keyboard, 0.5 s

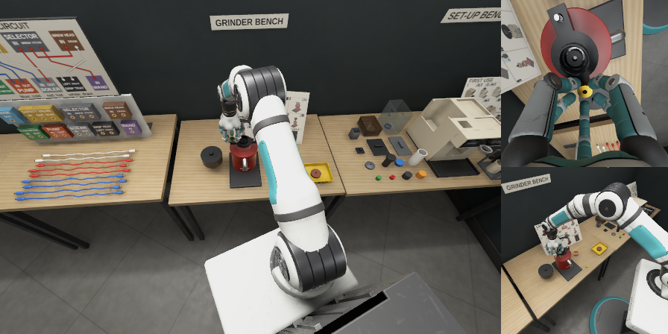R -88 775 724, 0 100 0, -93 0 -38, 32, tips 0 -24 146, 22 -7 147, 14 20 146, -14 20 146, -22 -7 146. Base. Camera 1007, 0 82 58, 100 0 0

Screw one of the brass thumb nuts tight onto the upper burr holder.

> f9 q23 x7 thumb 0 5 -1 index -5 1 0 middle -2 -4 0 ring 3 -4 0 little 4 1 0
